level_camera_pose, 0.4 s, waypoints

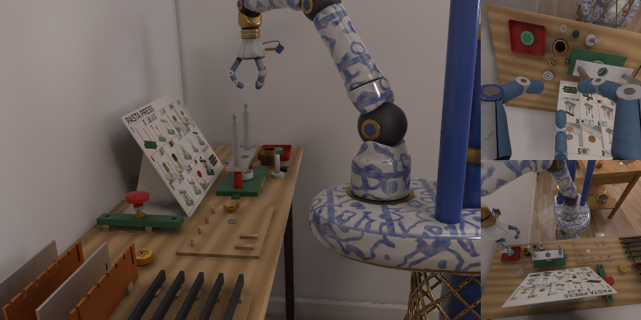R 28 203 1487, -1 100 1, -53 1 -85, 54, tips 0 -35 136, 30 17 136, -31 18 136. Base. Camera 1273, -1 29 96, 100 5 0
R507551622499600501447501415054t500500500i500500500m500500500 B500500500

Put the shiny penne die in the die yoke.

R488556590499600500453500412055m501500499
